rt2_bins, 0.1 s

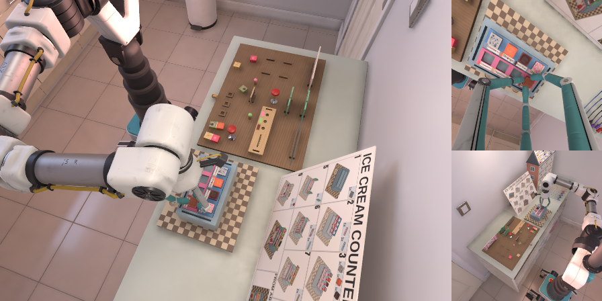R 512 -453 953, 2 -3 -100, 11 -99 3, 18, tips 0 -13 197, 16 6 199, -14 5 198. Base. Camera 695 -618 1615, -22 43 -88, 92 39 -4

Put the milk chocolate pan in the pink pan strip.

0 127 128 128 128 128 128 251 128 128 128 128 128 128 127 129 128 128 128 128
